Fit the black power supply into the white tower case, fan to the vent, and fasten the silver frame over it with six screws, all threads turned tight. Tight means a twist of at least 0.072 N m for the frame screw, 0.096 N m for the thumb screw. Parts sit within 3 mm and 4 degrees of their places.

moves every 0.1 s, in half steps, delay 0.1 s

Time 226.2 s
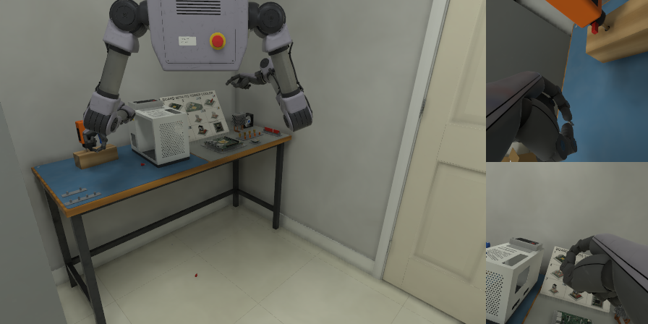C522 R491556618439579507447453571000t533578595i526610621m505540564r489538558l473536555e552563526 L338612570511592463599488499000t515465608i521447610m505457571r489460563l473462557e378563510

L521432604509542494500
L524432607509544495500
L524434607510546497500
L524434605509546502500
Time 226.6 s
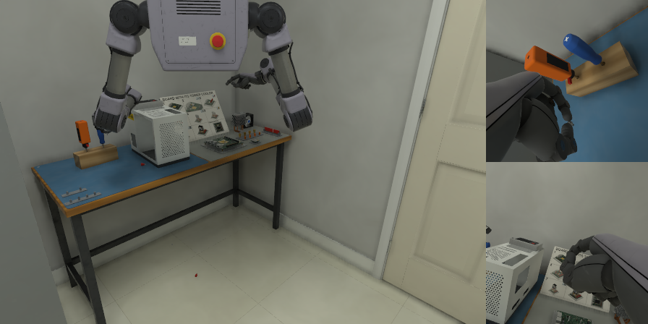C522 R491556618439579507447453571000t533578595i526610621m505540564r489538558l473536555e552564526 L342597593503594467593485467000t515465608i521447610m505456571r489460563l473462557e382564524

L523436603507544504500
L524436607508544506500
L524440605508542508500
L524442605509540512500
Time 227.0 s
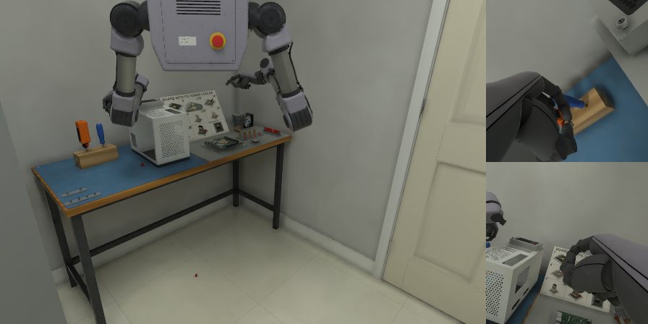C522 R491556618439579507447453571000t533578595i526610621m505540564r489538558l473536555e552564526 L346584615491596473579490439000t515465608i521447610m505456571r489460563l473462557e389562541

L525442609508540514500
L527446609508540516500
L527450609509540518500
L524466599508536521500
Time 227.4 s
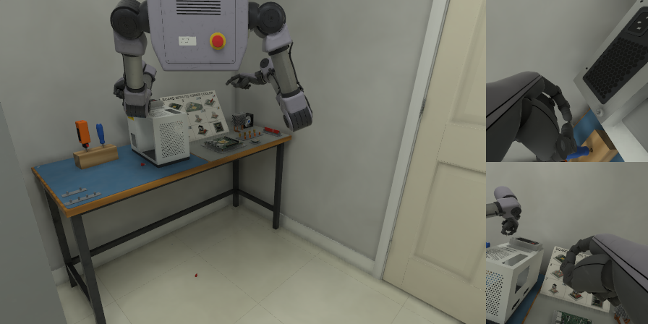C522 R491556618439579507447453571000t533578595i526610621m505540564r489538558l473536555e552564526 L351571641472595484556503417000t515465608i521447610m505456571r489460563l473462557e397557556

L521482587508532521500
L512504555506522513500
L507518527504514507500
L502520508503506503500
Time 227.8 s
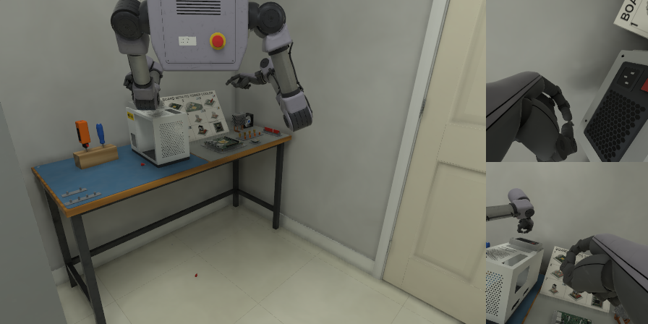C522 R491556618439579507447453570000t533578595i526610621m505540564r489538558l473536555e552563526 L353569654461592493541510409000t515465608i521447610m505456571r489460563l473462557e401555562

L501516502
hold
L498504501501500502500
hold
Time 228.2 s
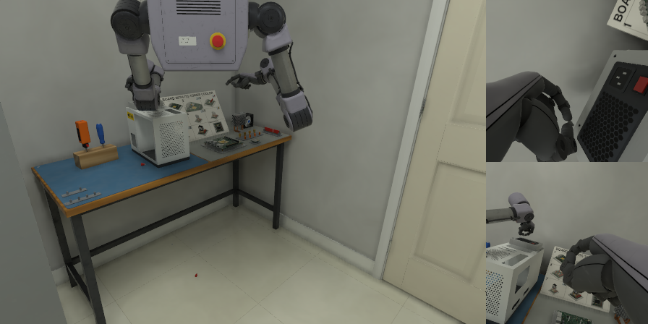C522 R491556618439579507447453570000t533578595i526610621m505540564r489538558l473536555e552563526 L353572655459591494539512409000t515465608i521447610m505456571r489460563l473462557e401555561

hold
hold
L500502500500500492500
L501504502498500484500
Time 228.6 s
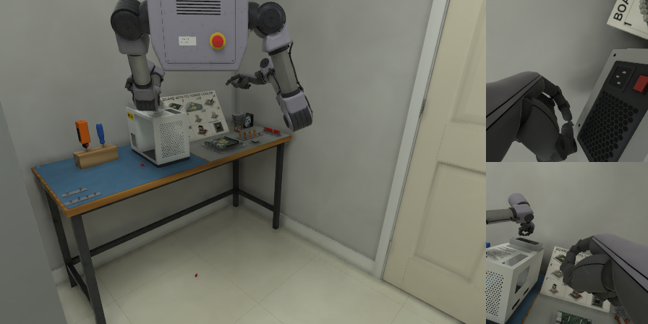C522 R491556618439579507447453571000t533578595i526610621m505540564r489538558l473536555e552563526 L354572655459591494539512409000t515465608i521447610m505456571r489460563l473462557e401555561

L497502503496500478500m500500499l500500499
L497504503496500478500
L498506501498500486500
L500508500t501499500
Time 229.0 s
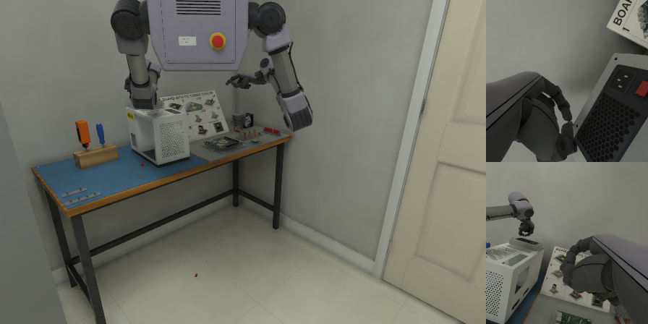C522 R491556618439579507447453570000t533578595i526610621m505540564r489538558l473536555e552563526 L354573655473596492540504408000t515465608i521447610m505456570r489460563l473462556e397553563

L502506499499500498500
Lt500499500
hold
hold
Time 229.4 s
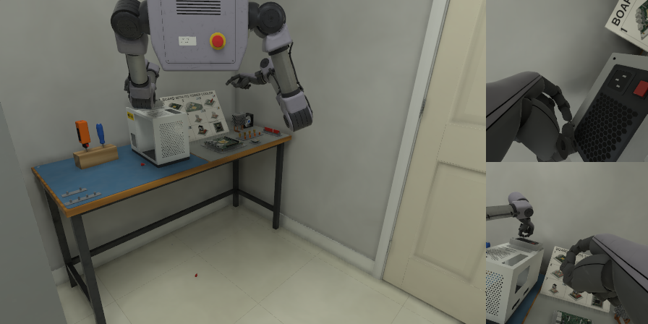C522 R491556618439579507447453571000t533578595i526610621m505540564r489538558l473536555e552563526 L354574655474596492540503408000t516465609i521447609m505456570r489460563l473462556e397553563

hold
hold
hold
L500502500
hold
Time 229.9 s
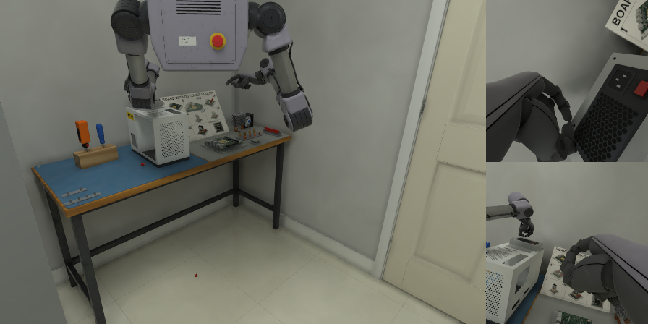C522 R491556618439579507447453571000t533578595i526610621m505540564r489538558l473536555e552563526 L354574655474596492540504408000t515465609i521447609m505456570r489460563l473462556e397553563

L500502500
L500502500
L500504500
hold
L500502500t500498499i500501500m500500501l500500501
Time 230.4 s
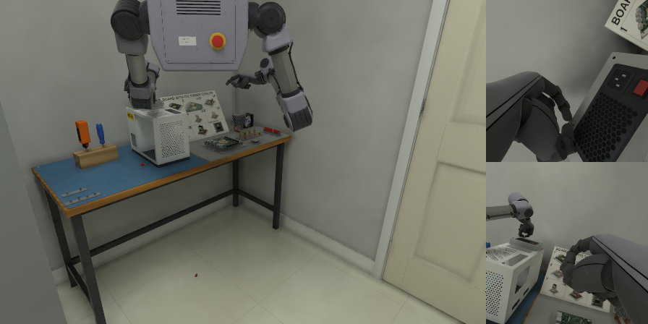C522 R491556618439579507447453570000t533578595i526610621m505540564r489538558l473536555e552563526 L354575655474596492540504408000t515465609i521448609m505457571r489460563l473462557e397554563

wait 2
Lt500499499i500499500
Lt500501500i500495501m500500501r500500501l500500501
Lt500504500i501491501m500500503r500500503l500500502
Lt500505500i501490501
hold
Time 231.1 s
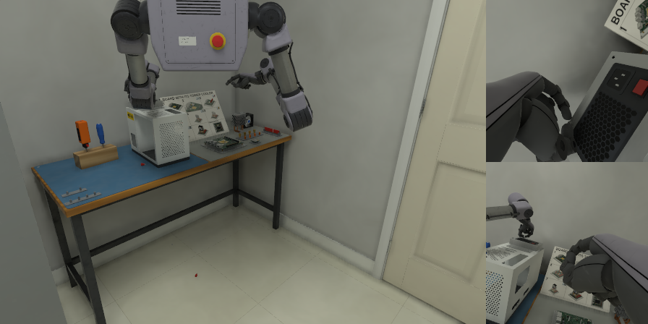C522 R491556618439579507447453571000t533578595i526610621m505540564r489538558l473536555e552563526 L354575655474596492540503408003t515467608i522442609m505457573r489460565l473462559e397554563

hold
hold
hold
L500496500
L500488500
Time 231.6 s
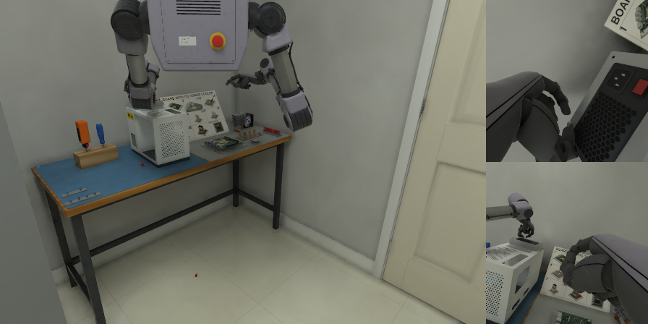C522 R491556618439579507447453571000t533578595i526610621m505540564r489538558l473536555e552563526 L354575655474596492540503408008t515470608i522437610m505457574r489460566l473462559e397554563

L500478500
L500472500
L500470500
L500472500
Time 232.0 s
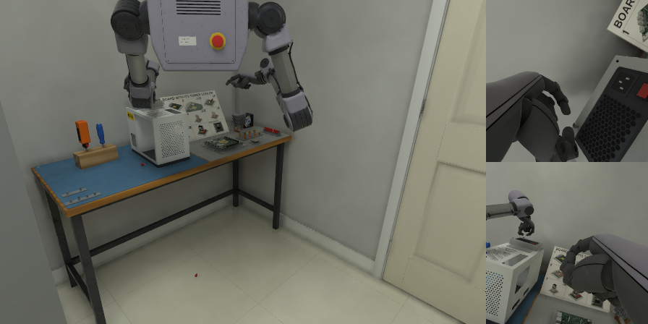C522 R491556618439579507447453571000t533578595i526610621m505540564r489538558l473536555e552563526 L354570655474596492540504408008t515470608i522437610m505457574r489460566l473462559e397553564

L500480500
hold
L500498500
hold
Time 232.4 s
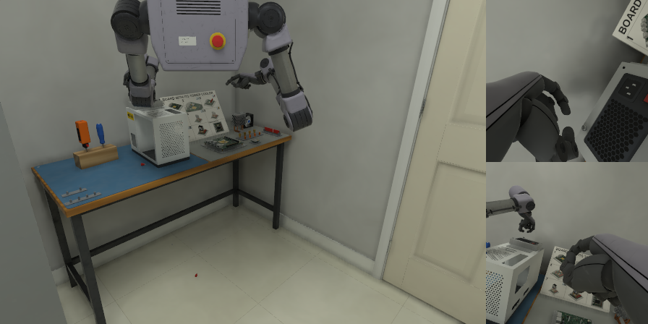C522 R491556618439579507447453571000t533578595i526610621m505540564r489538558l473536555e552563526 L354567655474596492540504408008t515470608i522437610m505457574r489460566l473462559e396552565

hold
Lt500500501i500499502
Lt500507508i501490510
Lt500521515i502475516
Lt500534514i503465512
Lt500533506i502471504
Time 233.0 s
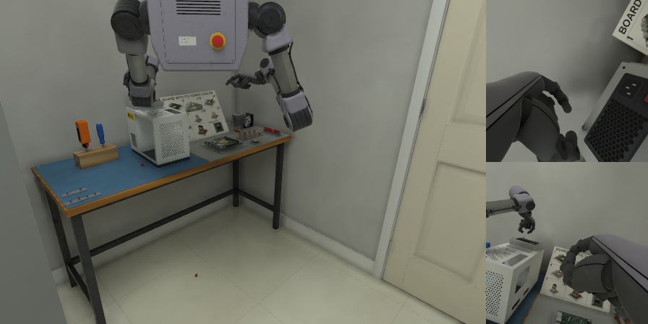C522 R491556618439579507447453571000t533578595i526610621m505540564r489538558l473536555e552563526 L354567655474596492540504408042t515491624i524411626m505457574r489460566l473462559e396552565

Li502484499
Lt500510498
hold
hold
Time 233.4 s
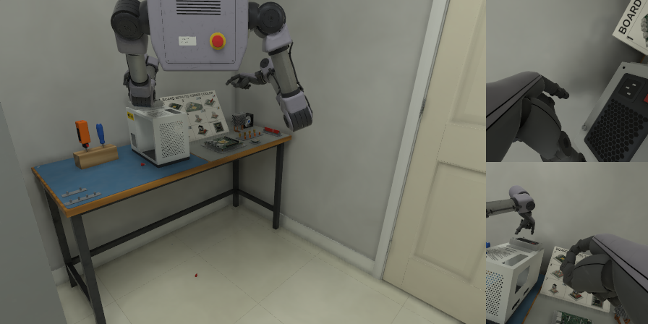C522 R491556618439579507447453571000t533578595i526610621m505540564r489538558l473536555e552563526 L354567655474596492540504408071t515513623i526397625m505457574r489460566l473462559e396552565

hold
L500486494501500496500t501497501i500503500
L502474483501500489500t500493501i499507500
L508466459504500482500t500490501i499509500
L513470432504498476500t500489501i499507499
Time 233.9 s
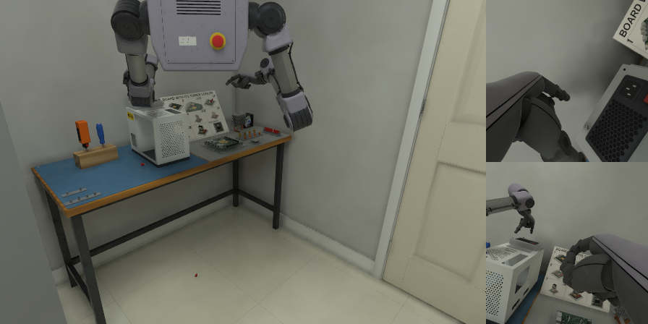C522 R491556618439579507447453570000t533578595i526610621m505540564r489538558l473536555e552563526 L355563651480598494540502408059t515506624i525405626m505457574r489460566l473462559e394553563

L518488406504498470500t500490500i499507499
L523510391505498464500t500489500i499508500
L524534386507500463500t500489500i499510500
L523554391507500463500t500489500i499511500
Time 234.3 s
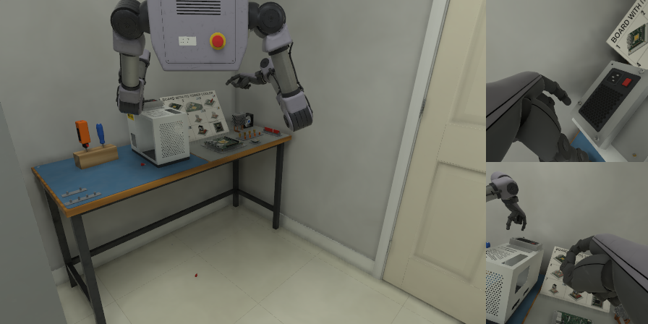C522 R491556618439579507447453570000t533578595i526610621m505540564r489538558l473536555e552563526 L360563634500600498541498409044t515494624i524414626m505457574r489460566l473462559e381559542

L521570401505500464500t500489500i499511500
L518582410503498464500t500490500i499511500
L516594421505498465500t500492500i499511500
L514602430506498467500t500493500i500505500
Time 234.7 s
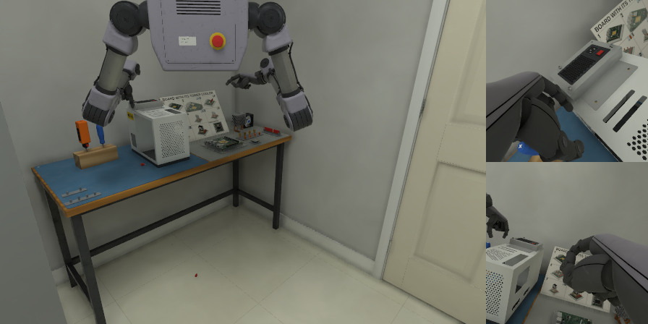C522 R491556618439579507447453570000t533578595i526610621m505540564r489538558l473536555e552563526 L365577614523597502541492409024t515481624i523428626m505457574r489460566l473462559e364556510

L513610439506498467500t500491500i500505500
L509616448504498470500t500500499m500500499
L506620459505500474500t500500499i500505499r500500499l500500499
L504622468506500476500t500499500i500502500m500500501r500501500l500501500
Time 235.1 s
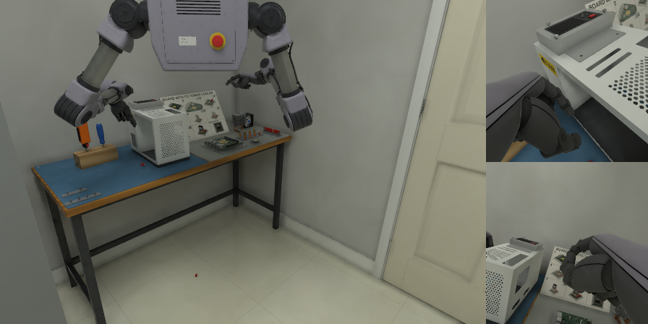C522 R491556618439579507447453571000t533578595i526610621m505540564r489538558l473536555e552563526 L368603602545589506538486409015t515476624i522435626m505456574r489460566l473462559e362552494

L502622475505498478500t500499500i500502499m500500501r500500499
L501620479503498481500t500499500i500501500m500500499l500500499
L501608487502498485500t500499500i500499500m500500499r500500501l500500501
L500592494503498489500t500500501r500500501l500500501
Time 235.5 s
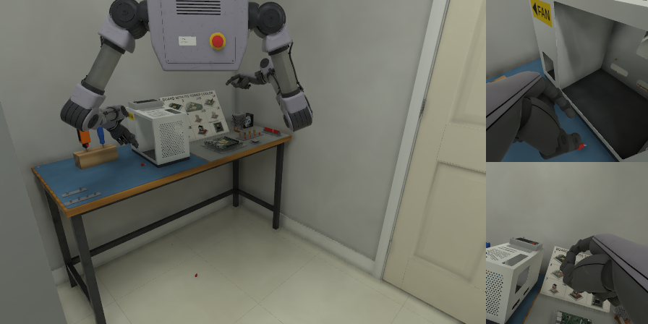C522 R491556618439579507447453571000t533578595i526610621m505540564r489538558l473536555e552563526 L369624598557582508537484409013t515474624i522437625m505456574r489460565l473463559e369557496

L501564496502498493500t500499500i500501500r500500499l500499500
L499538496t500499500i500500501m500500501r500499500l500499500
L499520498499500498500t500497500i500501500r500500501
L500512500t500497500m500500499r500500499l500500499
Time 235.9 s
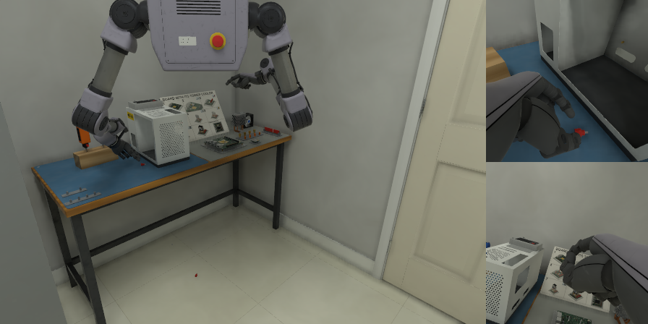C522 R491556618439579507447453571000t533578595i526610621m505540564r489538558l473536555e552563526 L369636597560579510537483409012t515473624i522436626m505457574r489459566l473462559e372559500

L500506500t500499500i500499500m500500501r500501500l500501500
Li500499500m500500501
Lm500500501r500500501
hold
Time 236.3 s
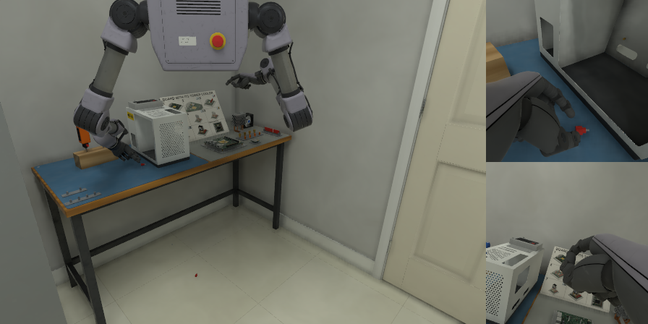C522 R491556618439579507447453571000t533578595i526610621m505540564r489538558l473536555e552563526 L370637597561579510537483409010t515472624i522436625m505457575r489460566l473463559e372559500

hold
L511502501
L521504503
L521508503
L513512501
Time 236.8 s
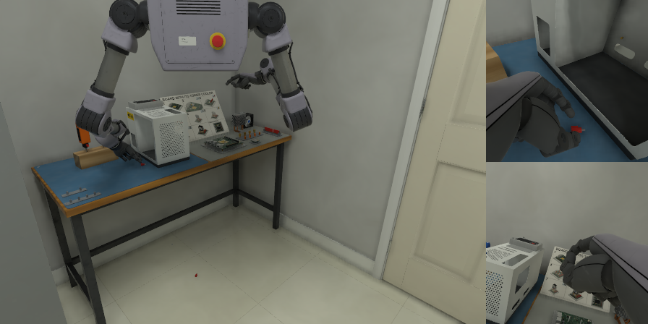C522 R491556618439579507447453571000t533578595i526610621m505540564r489538558l473536555e552563526 L373639597561579510537483409010t515472624i522436625m505457575r489460566l473463559e375561500

L504514501
L500516500
L501514502
L500514500
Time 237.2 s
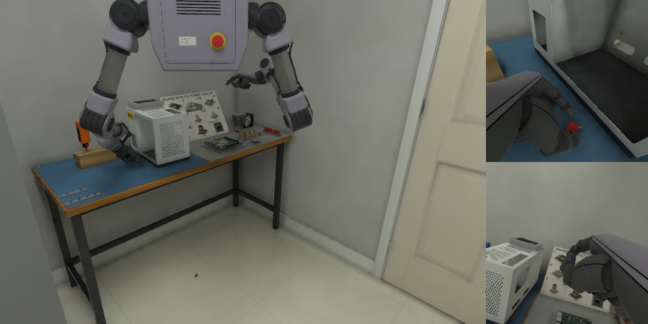C522 R491556618439579507447453571000t533578595i526610621m505540564r489538558l473536555e552563526 L373642597561579510537483409010t515472624i522436625m505457575r489460566l473463559e376561502

hold
L500504500
hold
hold
Lt500498500i500501500
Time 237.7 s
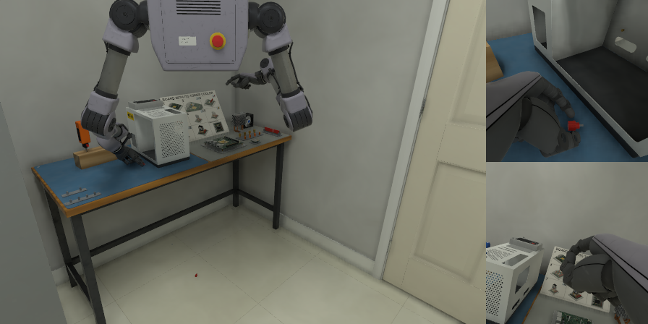C522 R491556618439579507447453571000t533578595i526610621m505540564r489538558l473536555e552563526 L373643597561579510537483409010t515471624i522436625m505457575r489460566l473463559e377562503

Lt500495500i500504500
hold
Lt500496500i500505500
Lt500496500i500505500
Lt500496500i500505500
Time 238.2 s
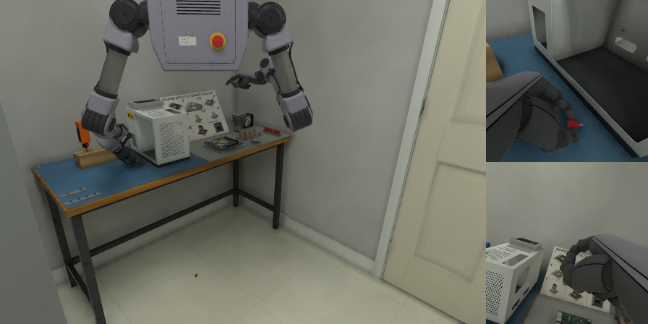C522 R491556618439579507447453571000t533578595i526610621m505540564r489538558l473536555e552563526 L373642597561579510537483409002t515466624i521441626m505457575r489460566l473463559e377562503

Lt500499500i500501500
Lt501495498i500505498m500500498r500500499l500500499
Lt501492497i500508496m500500497r500500497l500500497
L500496500m500500497
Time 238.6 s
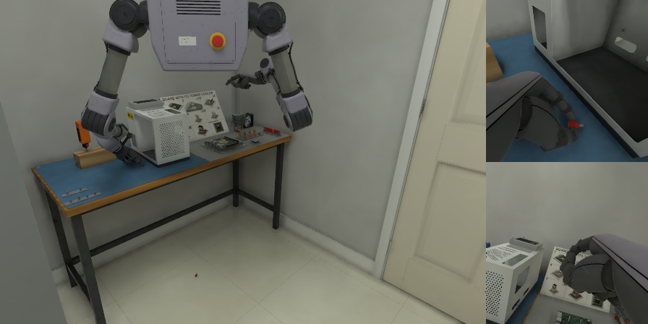C522 R491556618439579507447453571000t533578595i526610621m505540564r489538558l473536555e552563526 L373642597561579510537483409001t515466624i521443625m505456573r489460565l473463558e377562503

L500490500t501491497i499508497m500500497r500500497l500500497
L500482500m500500497r500500497l500500498
L499478498m500500497r500500497l500500498
L500484500t502492498m500500497r500500497l500500498
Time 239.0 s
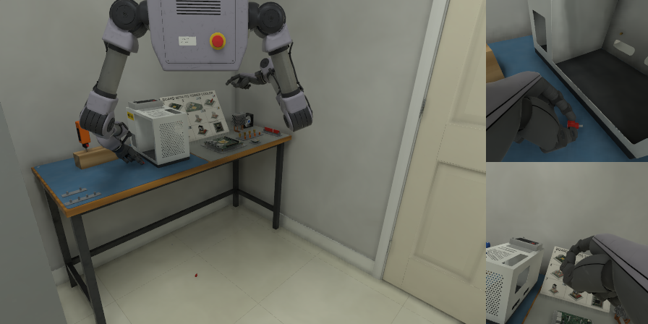C522 R491556618439579507447453570000t533578595i526610621m505540564r489538558l473536555e552563526 L373639597561579510537483409000t514465624i521443625m505456569r489460561l473463555e376561501

hold
Lm500500497r500499497l500499498
L500500500
L499498498t503492498m500500497r500499498
